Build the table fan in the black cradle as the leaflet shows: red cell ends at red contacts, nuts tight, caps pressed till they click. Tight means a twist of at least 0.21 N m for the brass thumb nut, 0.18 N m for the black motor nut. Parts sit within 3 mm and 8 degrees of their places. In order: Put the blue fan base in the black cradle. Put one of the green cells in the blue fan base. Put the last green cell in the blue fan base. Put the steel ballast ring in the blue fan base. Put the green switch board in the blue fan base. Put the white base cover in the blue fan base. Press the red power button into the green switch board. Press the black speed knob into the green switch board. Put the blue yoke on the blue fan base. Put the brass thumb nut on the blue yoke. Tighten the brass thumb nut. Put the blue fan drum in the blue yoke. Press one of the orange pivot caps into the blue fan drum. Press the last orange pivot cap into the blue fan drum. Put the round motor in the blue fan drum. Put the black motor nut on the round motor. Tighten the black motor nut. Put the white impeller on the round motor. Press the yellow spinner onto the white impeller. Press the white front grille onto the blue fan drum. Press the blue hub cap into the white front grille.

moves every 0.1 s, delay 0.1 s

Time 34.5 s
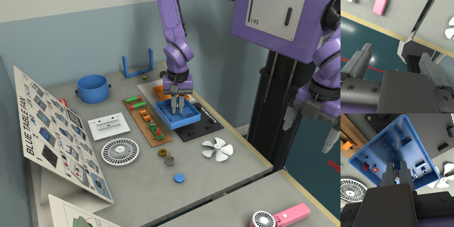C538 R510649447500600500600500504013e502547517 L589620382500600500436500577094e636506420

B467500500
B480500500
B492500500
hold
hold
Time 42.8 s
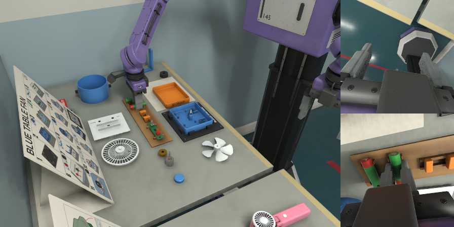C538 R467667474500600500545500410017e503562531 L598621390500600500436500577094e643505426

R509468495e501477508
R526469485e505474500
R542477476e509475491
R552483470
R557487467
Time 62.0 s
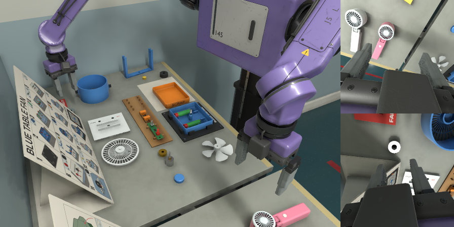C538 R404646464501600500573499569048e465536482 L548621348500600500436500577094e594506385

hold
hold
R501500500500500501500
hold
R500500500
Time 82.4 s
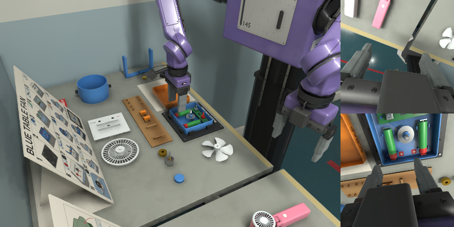C538 R500652453500600500545500411062e489537511 L575621371500600500436500577094e621506408

R433505491
R433506491500502501500
R433506491
R433506491
R433505491500501500500
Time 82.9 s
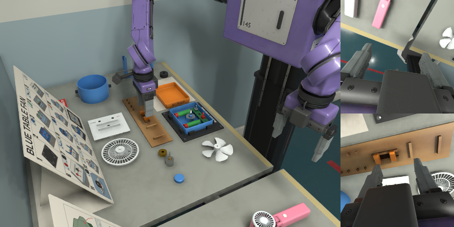C538 R471654449500600501543501410062e483548514 L575621371500600500436500577094e621506408

R434505490
R436505491500502501500
R446504492
R458503494
R476502495
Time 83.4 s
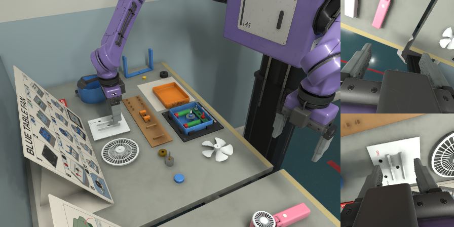C538 R446656446500600501541501409062e481561510 L575621371500600500436500577094e621506408

R489501497
hold
hold
hold
R499510498499500500486
R498521498499499499500
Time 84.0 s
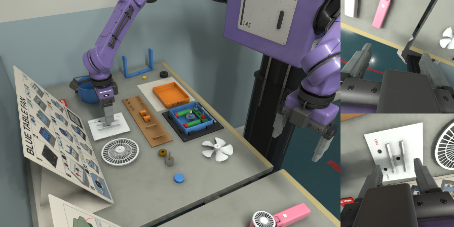C538 R444657445499600501541501409062e482563509 L575621371500600500436500577094e621506408

R498528498
R499527499
R500519499
hold
hold
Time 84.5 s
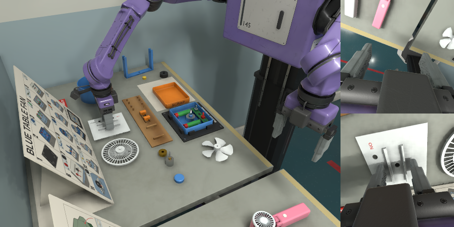C538 R443666444500600500542500409048e483570506 L575621371500600500436500577094e621506408

hold
hold
hold
R500500500500500500460
R500500500500500500460
R500500500500500500463
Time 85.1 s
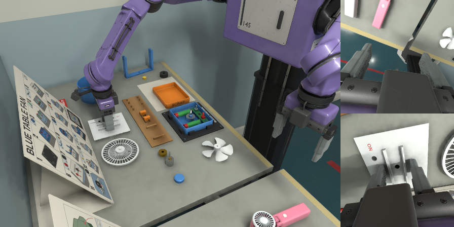C538 R443667444500600500542500409032e483570506 L575621371500600500436500577094e621506408

hold
R500491500
R500475500
R509465501500506500500e496471513
R527466503500516500500e497461517
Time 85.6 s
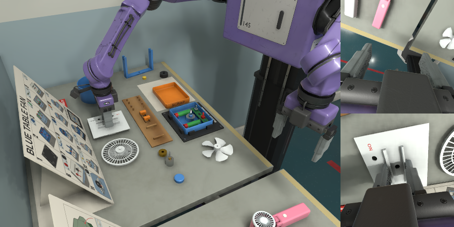C538 R443661444500600500541500409032e482565508 L575621371500600500436500577094e621506408

R546474505500526500500e500456515
R558481507500533500500
R565486507501537499500
R568489508501539499500
R569490508501540499500
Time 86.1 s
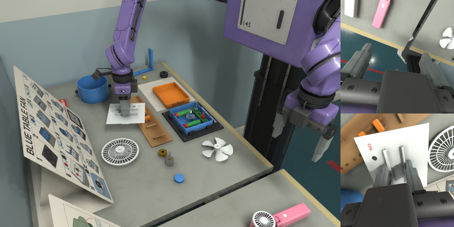C538 R466652446499600499496499400032e485546511 L575621371500600500436500577094e621506408

R569490509500540499500
R569490509500540499500
R568490509501540499500
R568491509501540499500
R568493509501540499500
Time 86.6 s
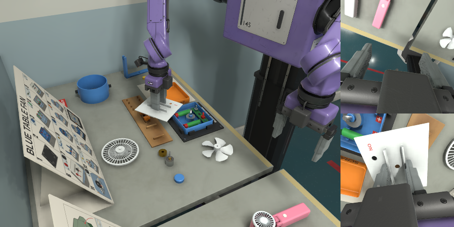C538 R495648450499600499442499419032e499528503 L575621371500600500436500577094e621506408

R564498509500538499500
R556506508500533499500
R543512506500525499500
R528517504500517500500
R514515502500509500500
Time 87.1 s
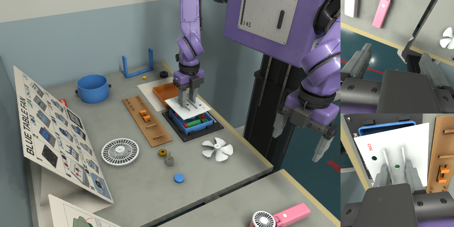C538 R517650453500600500412500452032e517521493 L576621371500600500436500577094e621506408

R506510501
hold
hold
hold
hold
R500501501
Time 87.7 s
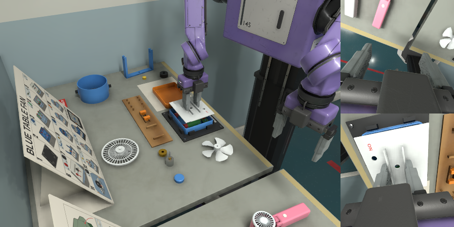C538 R518653453500600500411500455032e518522490 L575621371500600500436500577094e621506408

R500503501501499499500
R500505502
R500506501
R500506500
R500506500
